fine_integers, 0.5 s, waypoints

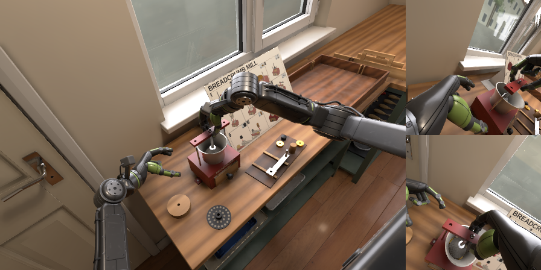R 567 -11 200, 3 14 -99, 100 9 4, 21, tips 15 30 124, 24 65 125, 6 65 125, -10 43 56, -22 42 51. L 581 140 142, -16 -84 -53, -98 20 -1, 87, tips 15 4 124, 24 -98 125, 6 -97 125, -10 -40 66, -21 -39 59. Base. Camera 109 237 682, 66 -31 -69, -54 -83 -13
56696,-1101,20036,-20595,-22625,-1881,2064,1512,2967,12384,2374,6519,12478,645,6541,12496,-994,4298,5610,-2192,4193,5113,58130,13993,14188,14079,-17373,7999,8661,1509,419,12447,2401,-9751,12548,609,-9735,12535,-1010,-4043,6603,-2143,-3910,5929,0,0,0

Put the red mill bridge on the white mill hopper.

56693,-921,18985,-20600,-22625,-1874,619,1720,4910,11734,2233,5568,12195,588,5505,12132,-1016,4242,5593,-2068,4010,5261,58109,13907,14207,14169,-17420,7873,8759,1548,471,12443,2403,-9739,12550,604,-9754,12534,-1019,-4009,6573,-2108,-3914,5930,0,0,0
